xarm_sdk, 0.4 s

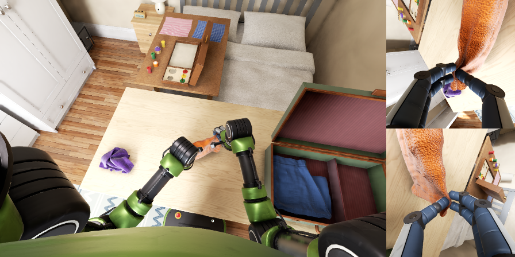R 495 -52 246, 56 37 -74, 62 41 67, 0, tips 0 -11 144, 12 5 146, -12 4 146. L 388 122 248, 56 37 -74, -62 -41 -67, 0, tips 0 18 142, 12 1 145, -12 1 145. Base. Head 8 62. Camera 96 9 1032, 46 7 -88, 14 -99 0
right.set_servo_cartesian([494.7, -51.8, 245.7, 138.1, -0.1, 123.5])
right.set_gripper_position(0)
right.move_thumb(0.0, -10.7, 144.1)
right.move_index(11.5, 4.7, 145.7)
right.move_middle(-11.5, 3.8, 146.4)
left.set_servo_cartesian([387.9, 121.9, 247.8, -138.1, 0.0, -56.7])
left.set_gripper_position(0)
left.move_thumb(0.0, 17.8, 142.0)
left.move_index(11.5, 1.2, 145.1)
left.move_middle(-11.5, 1.0, 144.9)
base.move(0.0, 0.0, 0.0)
head.move(8.1, 62.0)

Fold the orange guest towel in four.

right.set_servo_cartesian([540.5, -57.2, 265.1, 136.2, -0.1, 123.7])
right.move_thumb(0.0, 15.6, 129.0)
right.move_index(11.5, -16.1, 134.3)
right.move_middle(-11.5, -18.5, 133.8)
left.set_servo_cartesian([432.8, 115.6, 267.7, -135.2, -0.1, -56.2])
left.move_thumb(0.0, -3.0, 132.1)
left.move_index(11.5, 19.3, 133.6)
left.move_middle(-11.5, 19.3, 133.6)
base.move(0.0, -0.1, 0.0)
